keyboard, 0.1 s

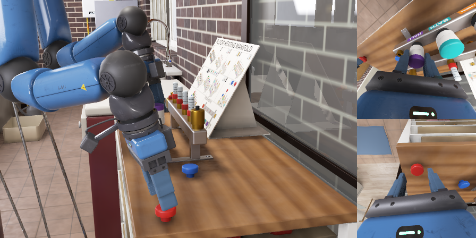R -36 308 673, 24 97 9, -35 0 94, 57. L -64 235 1010, 22 97 -13, 49 0 87, 38. Base. Camera 1261, -1 25 97, 100 2 0

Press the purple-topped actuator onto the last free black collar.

L> x9
